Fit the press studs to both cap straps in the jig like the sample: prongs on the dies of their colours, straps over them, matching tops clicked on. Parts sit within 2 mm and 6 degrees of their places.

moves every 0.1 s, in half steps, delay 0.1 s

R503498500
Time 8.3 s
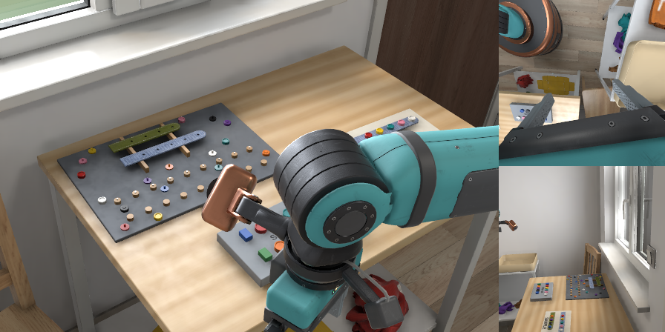C539 R528652362500600500441500419110

E508509
E527533
E555567
E582601
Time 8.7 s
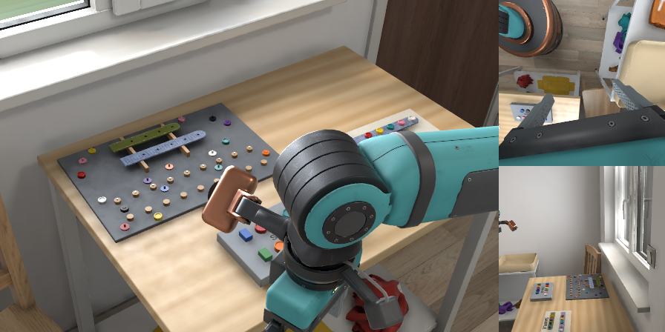C539 R528652362500600500441500419110

E603627
E612638
E609633
E592613
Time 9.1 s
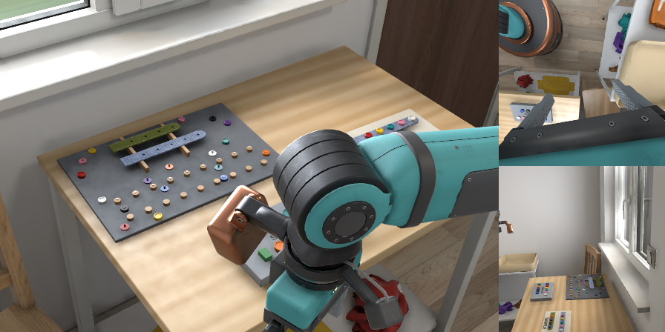C539 R528652362500600500441500419110

E565580
hold
hold
hold
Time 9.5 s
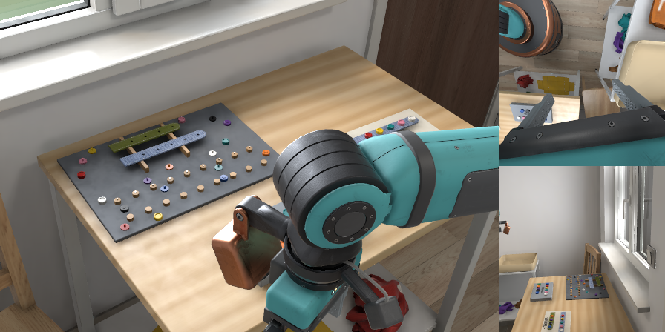C539 R528652362500600500441500419110

hold
hold
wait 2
B504501500
B515505500
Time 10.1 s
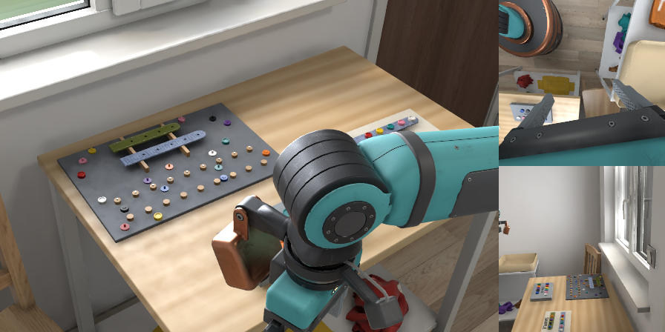C539 R528652362500600500441500419110

B531511500
B544515500
B551517500
B551517500
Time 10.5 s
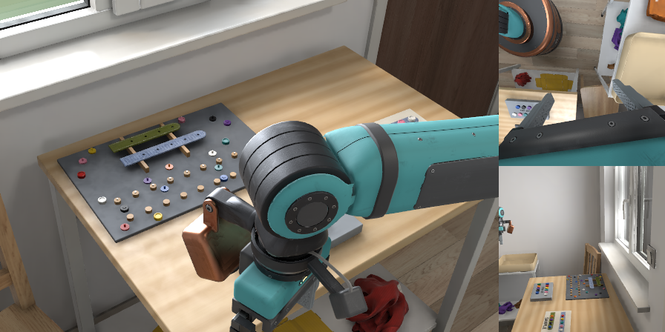C539 R515652366500600500441500419110

B544515500
B531511500
B515505500
hold
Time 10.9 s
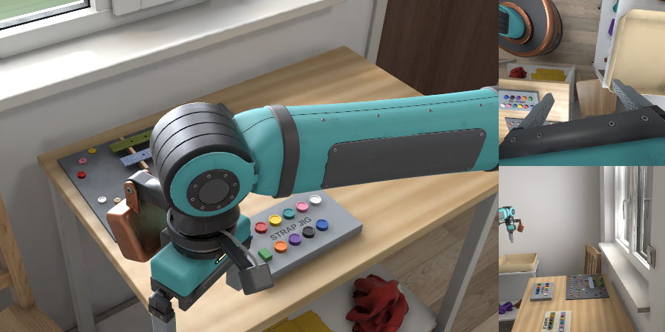C539 R498653371501600500441500419110

hold
hold
hold
hold
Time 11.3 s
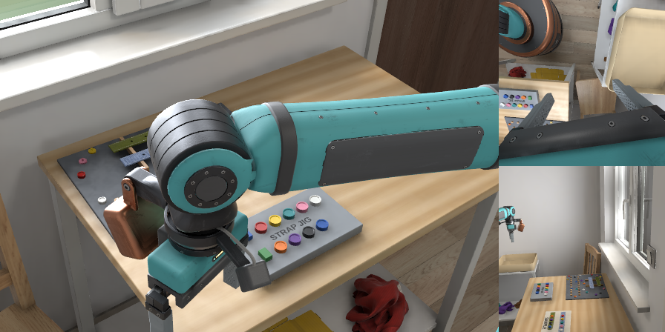C539 R499652371500600500441500419110

hold
hold
R500502510500502500460
R498506524500502500460
R491514546500504500460
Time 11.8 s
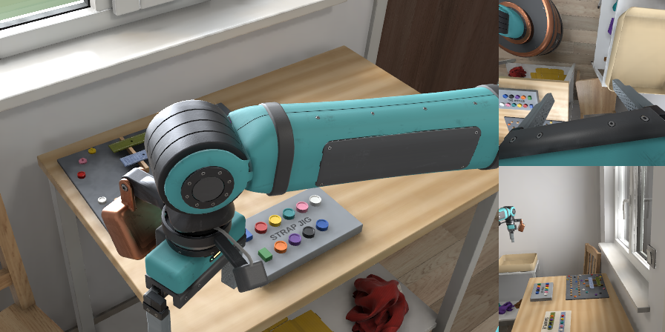C539 R498653372500600500441500419093

R486520565500506500460
R481528589500508500461
R476534608500508500500
R473540622501508502500
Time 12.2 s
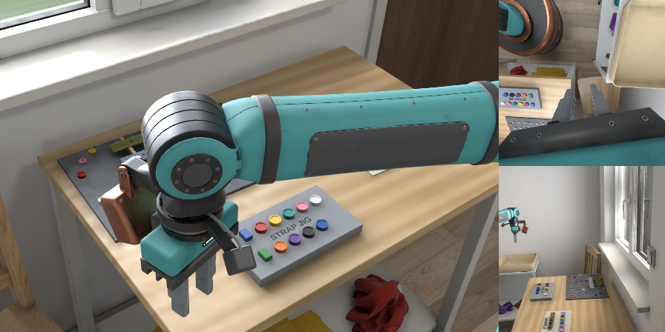C539 R495657383501600500438500421024

R469542629501508502500
R469544633501508502500
R468544633501508502500
R469546634501508502500
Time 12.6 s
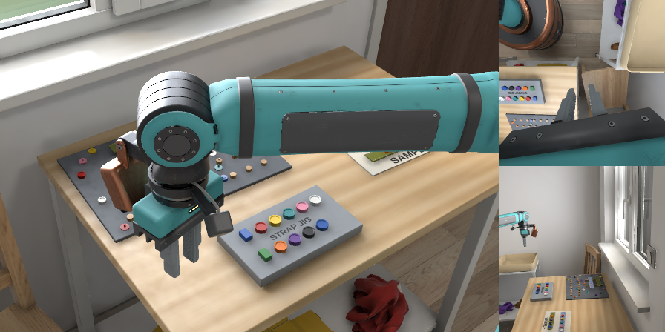C539 R490664404500600499435500424024

R468546634501508502500
R468546636503508500500
R468546634503508500500
R469546633503508500500
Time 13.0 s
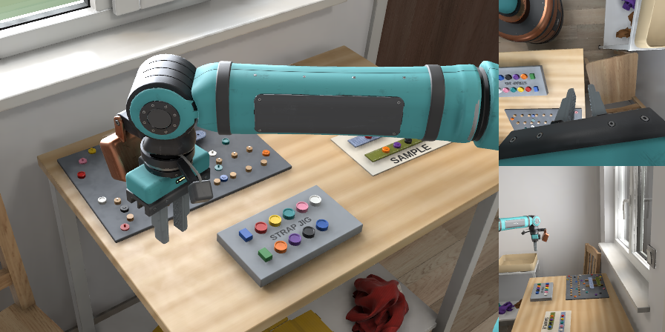C539 R485671424500600499432500427024

R467546634501508501500
R468546635501508501500
R468548634500508500500
R468548633501508501500
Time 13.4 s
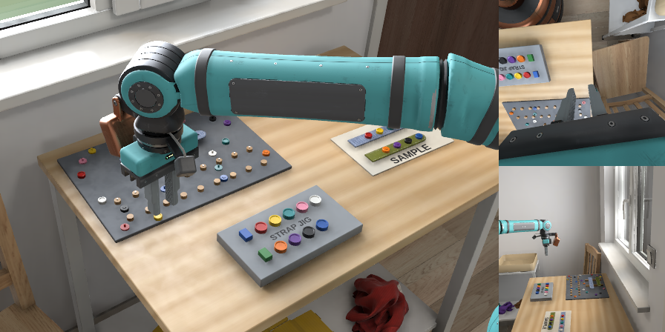C539 R478680449500600500428500431024

R468548632501508501500
R470548633501508501500
R469550632501508501500
R469550628501508499500
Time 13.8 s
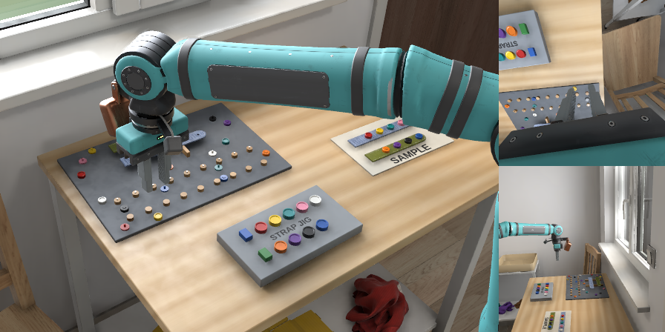C539 R473688471500600499425499434024

R470550620503508500500
R476544603502508501500
R481538583502508501500
R488530557
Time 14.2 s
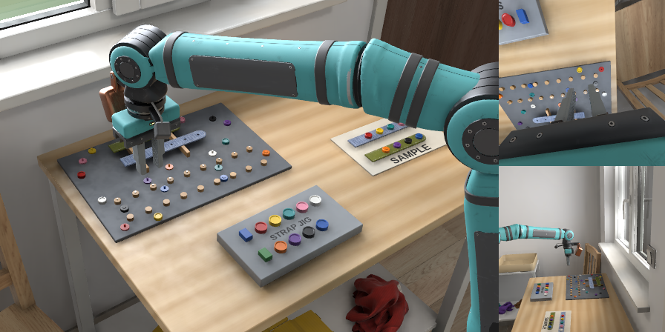C539 R468697490500600500422500438024

R492522537500506500500
R498514519
hold
hold
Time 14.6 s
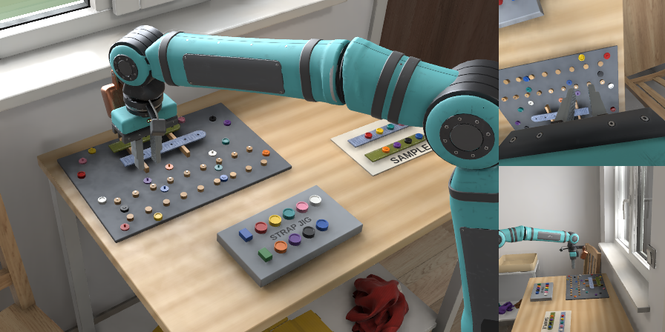C539 R466701496500600499420500440024

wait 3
R501496498
R504494498
hold
hold
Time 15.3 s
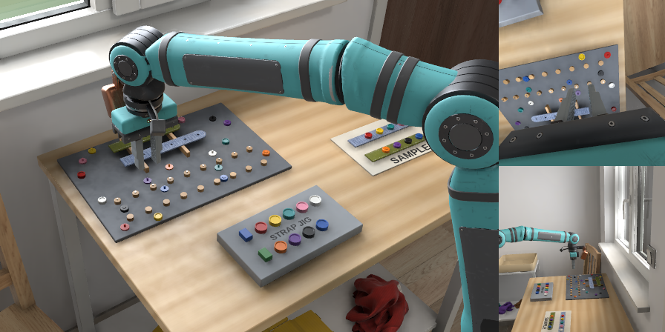C539 R466701496500600500420500440024

hold
hold
R498502509
R496508519
R493518537
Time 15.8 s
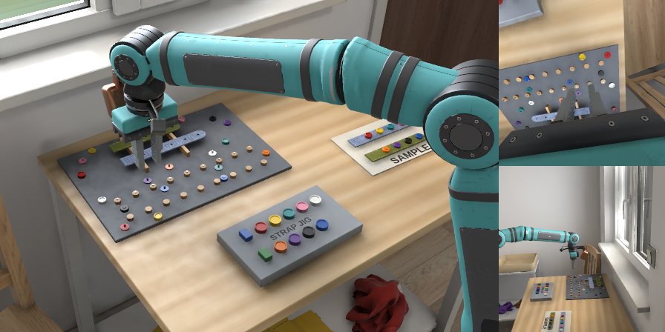C539 R466701497500600500420500440024

R490528550
R487546560
R487562565
R489570552502500501500
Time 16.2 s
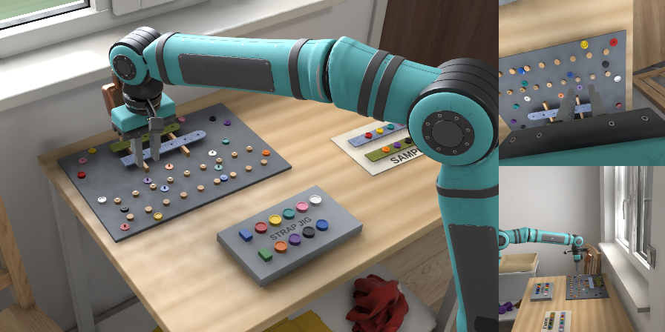C539 R464708506500600499420500440024

R494566535
R498550519
R500536507
R500520503
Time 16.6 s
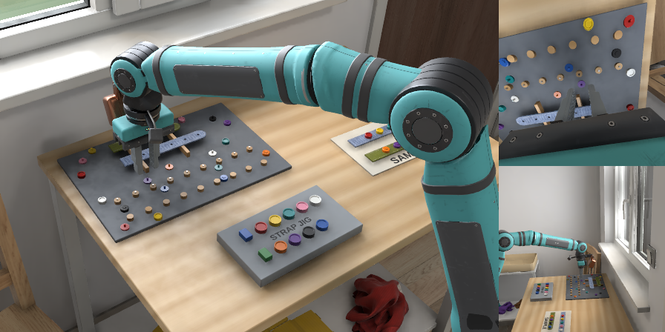C539 R463718511500600500420500440024

hold
hold
hold
R503506500
R503516500
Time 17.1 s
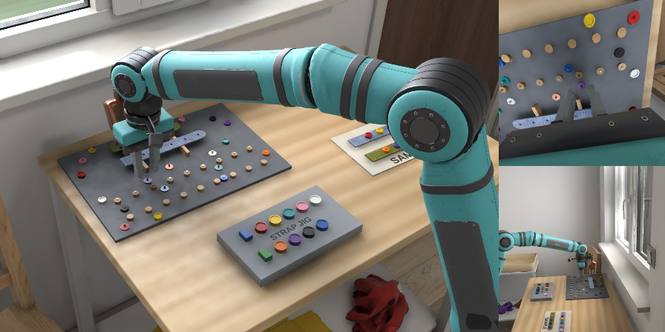C539 R463720511500600500420500440024

R503524500
R501524498
R501522498
R501516498
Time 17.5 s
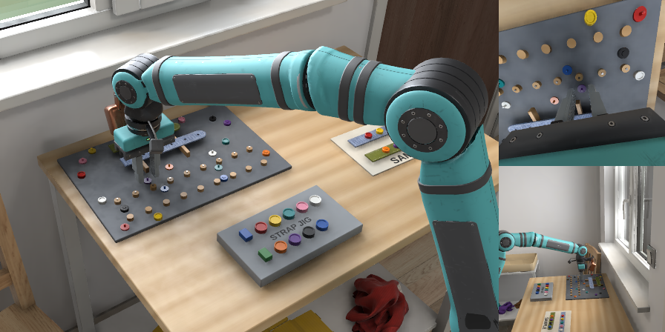C539 R463723511500600500420500440024

hold
R503502500
hold
hold
R500498500
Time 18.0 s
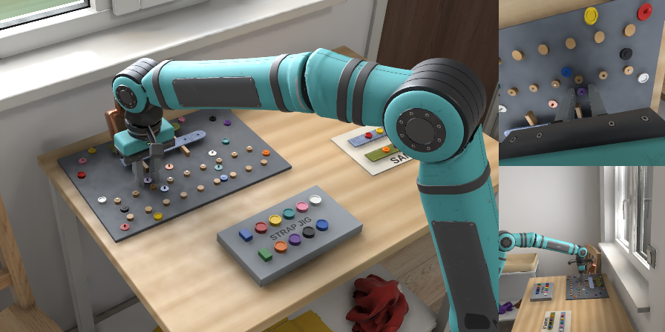C539 R463725511500600500420500440024

hold
hold
R503498500500500500475
hold
hold
